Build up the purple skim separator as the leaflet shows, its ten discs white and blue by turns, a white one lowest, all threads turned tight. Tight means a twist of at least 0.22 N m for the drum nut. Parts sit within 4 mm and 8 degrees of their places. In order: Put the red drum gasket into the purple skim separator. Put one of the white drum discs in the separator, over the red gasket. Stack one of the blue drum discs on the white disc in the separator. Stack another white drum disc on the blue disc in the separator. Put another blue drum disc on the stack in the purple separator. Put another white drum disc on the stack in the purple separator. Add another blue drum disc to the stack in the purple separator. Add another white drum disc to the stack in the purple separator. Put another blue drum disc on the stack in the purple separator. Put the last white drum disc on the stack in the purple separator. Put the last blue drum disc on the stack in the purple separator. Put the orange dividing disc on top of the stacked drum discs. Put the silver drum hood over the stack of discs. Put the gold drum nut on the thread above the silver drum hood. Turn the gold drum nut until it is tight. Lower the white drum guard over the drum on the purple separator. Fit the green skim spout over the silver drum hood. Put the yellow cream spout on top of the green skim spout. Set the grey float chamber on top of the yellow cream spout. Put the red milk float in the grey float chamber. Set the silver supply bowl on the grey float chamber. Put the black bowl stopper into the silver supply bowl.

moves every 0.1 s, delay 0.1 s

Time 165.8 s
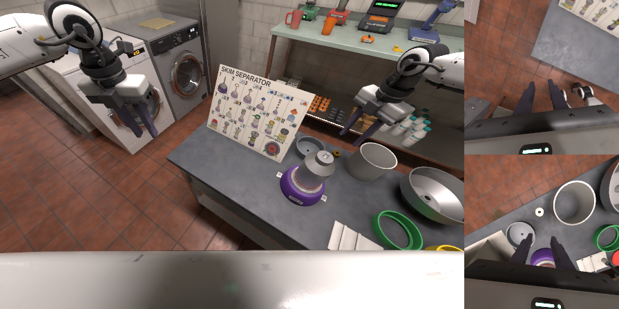C554 R610611345500600500535500406048e624530272 L437590330500600501600500498036e383532277

R519524515500518499500
R519528515500517499500
R518535514501517500500
R514539511501513500500
R508538506500508499500
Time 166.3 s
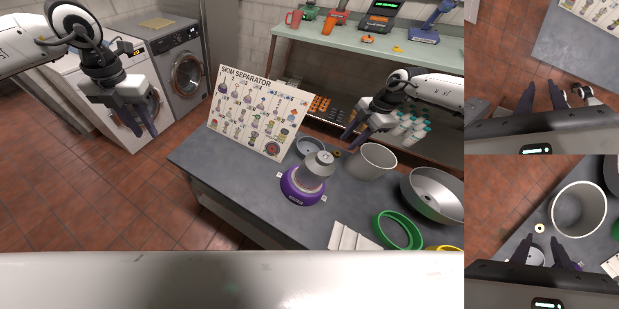C554 R620628353499600500502500400048e618538280 L437590330500600501600500498036e383532277

R503529503
R501517501
R501507501501500500500
R500502500
hold
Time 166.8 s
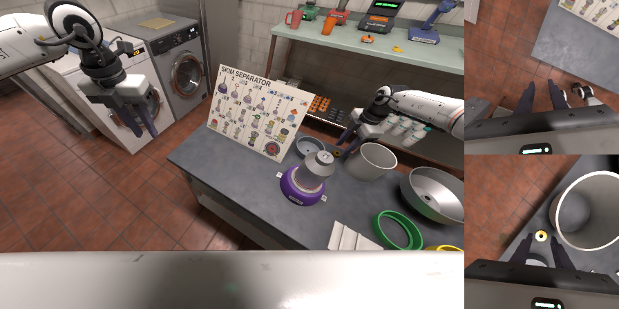C554 R622639354500600500497500400048e613546284 L437590330500600501600500498036e383532277

hold
hold
R500506501
R499513501
R499518501
R500519500
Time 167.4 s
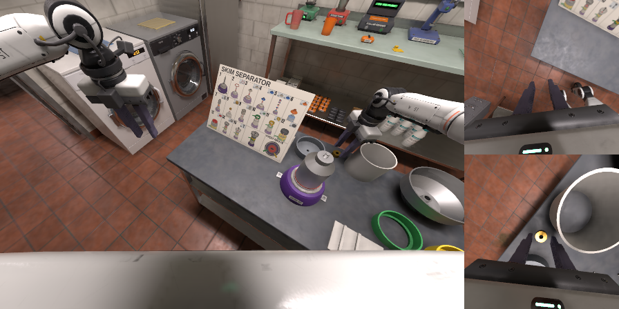C554 R621642354500600500497500400048e612548285 L437590330500600501600500498036e383532277

R500514500
R500507500500500500481
R500503501
R500502500
R500501500
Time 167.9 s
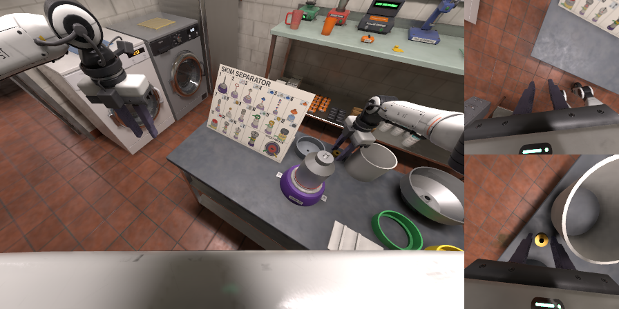C554 R621648354500600500497500400048e608552286 L437590330500600501600500498036e383532277

hold
hold
R500501500500500500494
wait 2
R500495500
R500486499
R498471498500499500500
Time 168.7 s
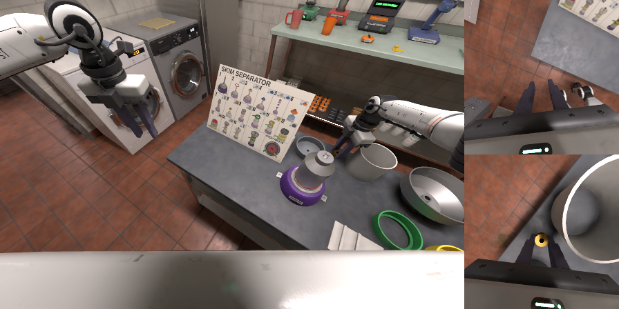C554 R621647354500600500497500400033e609552286 L437590330500600501600500498036e383532277

R495459496500497500500
R489455491500494500500
R482456486500491500500e521470482
R477459482500488500500
R473461479499486501500
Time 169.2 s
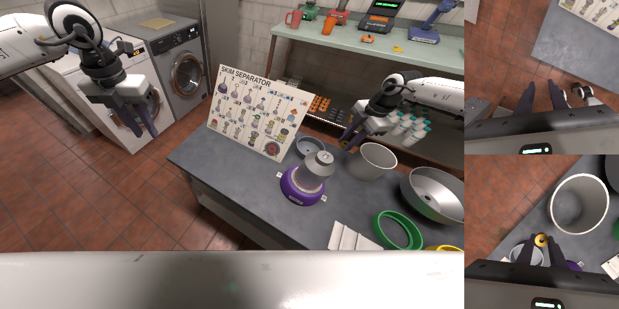C554 R615625349501600501509501400033e620538278 L437590330500600501600500498036e383532277

R471463477499485501500
R470464477499485500500
R470465477499485500500
R470464478499485501500
R470464478499485501500
